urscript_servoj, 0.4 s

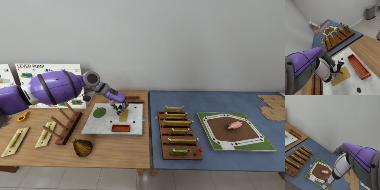R joints -3 83 91 121 102 -115 27, 274 -400 471, 0 0 -100, 100 0 0, 96, tips 15 -12 123, 21 106 124, 4 106 125, -13 107 122. L joints 97 48 -90 90 111 -55 -59, 488 128 106, -1 0 -100, -2 100 0, 17, tips 15 -28 124, 24 -59 126, 6 -61 125, -10 -42 57. Torso joints 459. Base. Head 0 45. Camera 155 0 549, 71 0 -70, 0 -100 0
servoj([-0.0608, 1.4482, 1.5871, 2.1114, 1.7833, -2.0066, 0.4660]) # right
rq_move(0) # right
set_thumb([0.015, -0.012, 0.123]) # right
set_index([0.021, 0.106, 0.124]) # right
set_middle([0.004, 0.106, 0.125]) # right
set_ring([-0.013, 0.107, 0.122]) # right
servoj([1.6938, 0.8375, -1.5704, 1.5722, 1.9454, -0.9648, -1.0242]) # left
rq_move(210) # left
set_thumb([0.015, -0.028, 0.124]) # left
set_index([0.024, -0.059, 0.126]) # left
set_middle([0.006, -0.061, 0.125]) # left
set_ring([-0.010, -0.042, 0.057]) # left
set_torso([0.459])
set_base([0.000, 0.000, 0.0000])
set_head([0.0015, 0.7800])

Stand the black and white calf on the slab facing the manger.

servoj([-0.0619, 1.4466, 1.5861, 2.1112, 1.7830, -2.0057, 0.4650]) # right
servoj([1.6568, 0.7418, -1.5537, 1.4235, 1.9643, -0.9896, -1.1282]) # left
rq_move(248) # left
set_thumb([0.016, -0.040, 0.122]) # left
set_index([0.023, -0.052, 0.124]) # left
set_middle([0.006, -0.057, 0.124]) # left
set_ring([-0.010, -0.043, 0.056]) # left
